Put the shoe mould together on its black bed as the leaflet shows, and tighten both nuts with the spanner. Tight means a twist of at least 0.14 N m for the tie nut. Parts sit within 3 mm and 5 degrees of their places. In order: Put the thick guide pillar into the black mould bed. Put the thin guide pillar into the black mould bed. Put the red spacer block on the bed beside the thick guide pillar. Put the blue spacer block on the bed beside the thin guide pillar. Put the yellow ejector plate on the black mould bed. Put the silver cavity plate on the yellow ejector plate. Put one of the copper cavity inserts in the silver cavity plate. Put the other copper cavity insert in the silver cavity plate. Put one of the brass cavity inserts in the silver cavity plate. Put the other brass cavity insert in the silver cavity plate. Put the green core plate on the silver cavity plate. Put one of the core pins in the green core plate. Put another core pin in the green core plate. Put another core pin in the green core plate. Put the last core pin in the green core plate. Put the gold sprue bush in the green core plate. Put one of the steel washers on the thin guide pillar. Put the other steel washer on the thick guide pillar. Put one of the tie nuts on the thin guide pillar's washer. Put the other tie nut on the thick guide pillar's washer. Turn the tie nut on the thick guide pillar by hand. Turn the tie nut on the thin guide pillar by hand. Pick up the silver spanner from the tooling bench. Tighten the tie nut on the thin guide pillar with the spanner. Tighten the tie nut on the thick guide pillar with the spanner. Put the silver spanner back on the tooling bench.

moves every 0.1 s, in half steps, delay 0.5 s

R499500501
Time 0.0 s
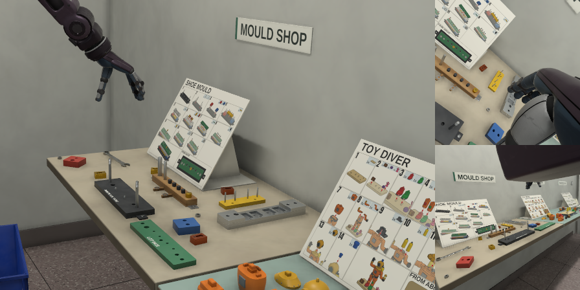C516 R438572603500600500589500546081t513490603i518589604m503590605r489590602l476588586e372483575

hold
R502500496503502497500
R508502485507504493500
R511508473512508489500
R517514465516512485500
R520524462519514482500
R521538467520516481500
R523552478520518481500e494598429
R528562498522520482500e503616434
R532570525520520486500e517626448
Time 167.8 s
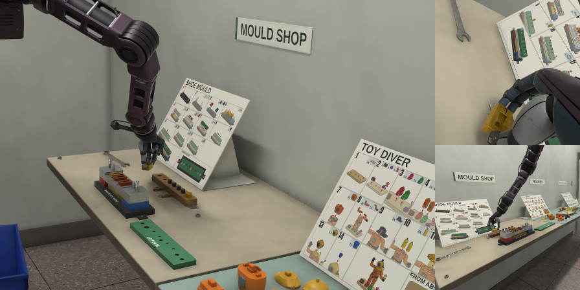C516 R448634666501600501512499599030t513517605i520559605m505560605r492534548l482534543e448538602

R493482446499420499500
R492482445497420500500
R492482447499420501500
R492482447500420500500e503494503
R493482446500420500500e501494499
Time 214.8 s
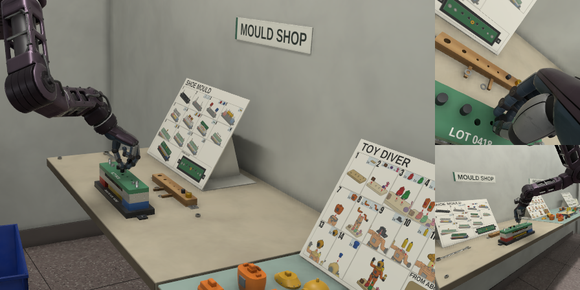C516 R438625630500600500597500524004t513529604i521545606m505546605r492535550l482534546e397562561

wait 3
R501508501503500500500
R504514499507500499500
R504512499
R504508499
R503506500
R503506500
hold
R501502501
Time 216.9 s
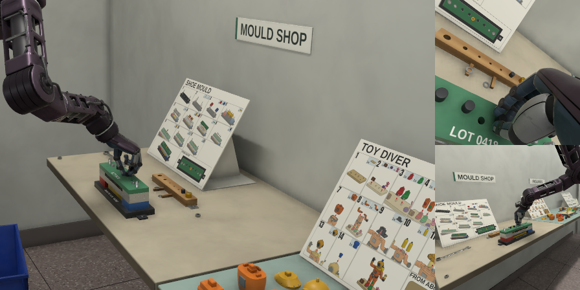C516 R439630630501600503597498524004t513529604i521545606m505546605r492535550l482534546e396563562

Rt501500499i500501500m500499500l500499501
Rt501498500i500502500m500502500
Rt500496500i500504500m500504500
Rt500492500i501510500m500509500r500500501l500500501
Rt500494500i499511500m500508500r500500502l501499502
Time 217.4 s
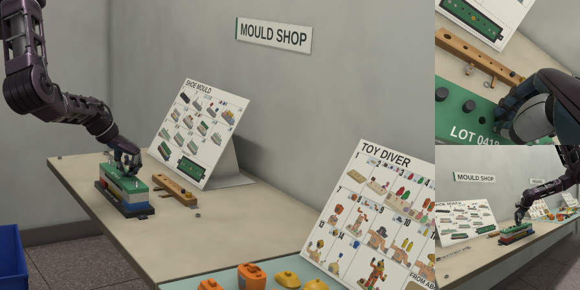C516 R439630630501600503597498524004t512529605i521544606m505547605r492535550l482534545e396563562

Rt500498500i499507500r500500503l501499503
Rl501500503
R499488501m501500500
R499464501r500500502l500500501e515484486
R517458503500510500500l500500501e521490496
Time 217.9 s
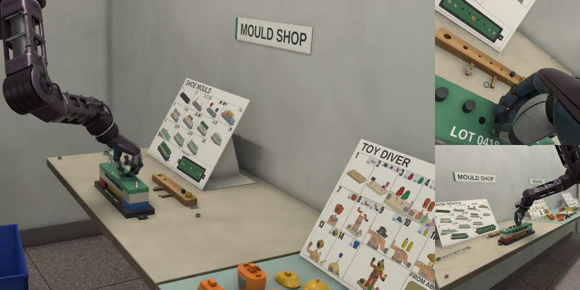C516 R439630630501600503597498524017t513523604i521552606m505553605r492535550l481534546e396563562

R546472508497524500500
R579492517496530501500r500499501
R607506526496524501500
R624516532496518501500
R625524534499514501500
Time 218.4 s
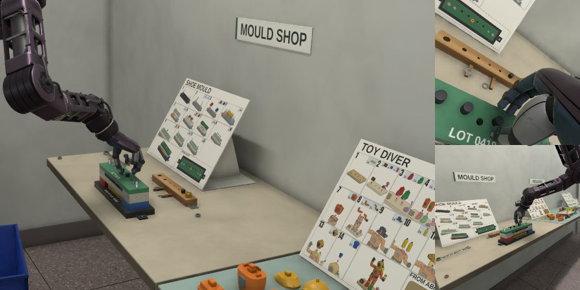C516 R439625630501600503597498524021t513523604i520556606m506556605r492535554l482533549e398561561

R604538529500512500500r500500501
R570556519499508499500
R534552512e514510544
R510528505
hold
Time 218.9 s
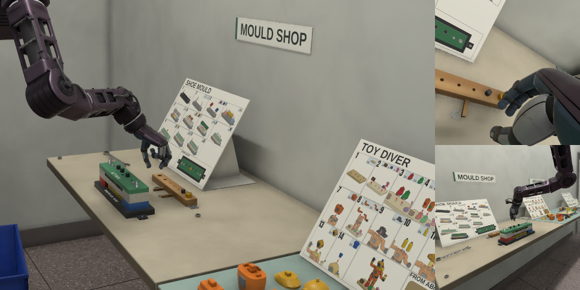C516 R464626635500600500600500503021t513523604i520556606m506556605r492534555l482533550e410568578

R496502498500500500500
hold
R499502501
R497512500
R497524500
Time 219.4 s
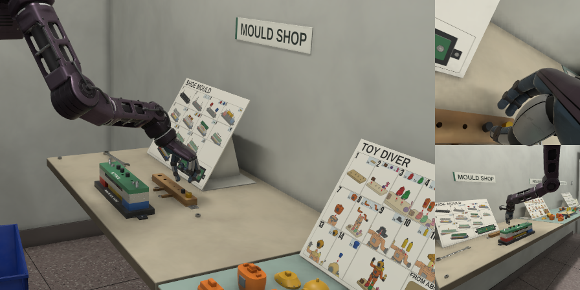C516 R477636638500600500600500498021t513523604i520556606m506556605r492534556l482533550e414570587

R497528500
R496526501
R499520501
R499514501
R499506501
